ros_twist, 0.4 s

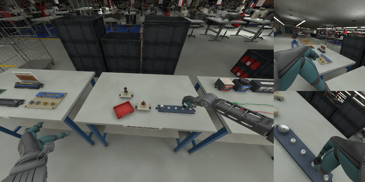R 539 -545 58, 0 0 -100, 99 -11 0, 12, tips 15 27 124, 15 65 125, 7 44 66, -10 42 59. L 509 258 291, 71 -19 -68, -51 -81 -30, 96, tips 15 12 123, 21 -106 124, 4 -106 125, -13 -107 122. Base. Head -19 45. Camera 237 -26 689, 67 -23 -71, -32 -95 0

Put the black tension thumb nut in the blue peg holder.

right_twist: {linear: {x: 0.004, y: -0.003, z: -0.008}, angular: {x: 0.00, y: 0.00, z: 0.00}}
right_gripper: {position: 0.000}
right_thumb: {thumb_x: 0.000, thumb_y: 0.000, thumb_z: 0.000}
right_index: {index_x: 0.000, index_y: 0.000, index_z: 0.000}
right_middle: {middle_x: 0.000, middle_y: 0.000, middle_z: 0.000}
right_ring: {ring_x: 0.000, ring_y: 0.000, ring_z: 0.000}
left_twist: {linear: {x: 0.000, y: 0.000, z: 0.000}, angular: {x: 0.00, y: 0.00, z: 0.00}}
left_gripper: {position: 0.096}
left_thumb: {thumb_x: 0.000, thumb_y: 0.000, thumb_z: 0.000}
left_index: {index_x: 0.000, index_y: 0.000, index_z: 0.000}
left_middle: {middle_x: 0.000, middle_y: 0.000, middle_z: 0.000}
left_ring: {ring_x: 0.000, ring_y: 0.000, ring_z: 0.000}
cmd_vel: {linear: {x: 0.000, y: 0.000}, angular: {z: 0.000}}
head: {pan: 0.00, tilt: 0.00}
